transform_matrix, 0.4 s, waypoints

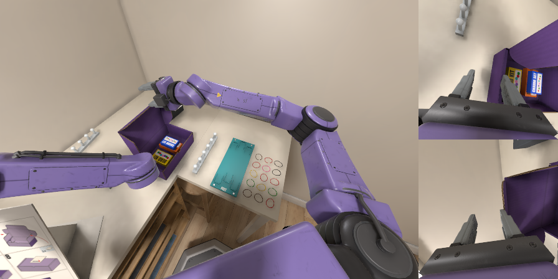R 621 36 287, 66 68 -33, -23 -24 -94, 52. L 456 131 79, 51 23 -83, 70 -67 25, 59. Base. Head -18 50. Camera 117 -24 594, 61 -20 -76, -31 -95 0
right matrix: 0.719 -0.229 0.656 0.621 -0.695 -0.239 0.679 0.036 0.001 -0.944 -0.331 0.287; gripper: 0.052
left matrix: 0.498 0.702 0.509 0.456 0.708 -0.668 0.230 0.131 0.501 0.246 -0.830 0.079; gripper: 0.059
base: 0.000 0.000 0.000
head: -0.314 0.874

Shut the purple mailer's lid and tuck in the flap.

right matrix: 0.720 -0.405 0.563 0.624 -0.694 -0.419 0.586 0.035 -0.001 -0.813 -0.583 0.253; gripper: 0.053
left matrix: 0.525 0.704 0.478 0.457 0.695 -0.679 0.236 0.132 0.491 0.209 -0.846 0.070
head: -0.315 0.875
